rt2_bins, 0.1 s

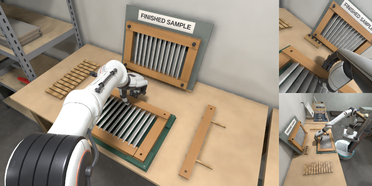R 570 541 52, 1 0 -100, 91 42 0, 35, tips 21 38 176, 33 94 178, 9 94 178, -15 61 79, -31 59 72. Base. Camera 244 -6 736, 40 58 -71, 82 -57 0

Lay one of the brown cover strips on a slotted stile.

0 128 128 127 128 128 128 218 128 128 128 128 128 128 128 128 128 128 128 128 128 128 128 128 128 128
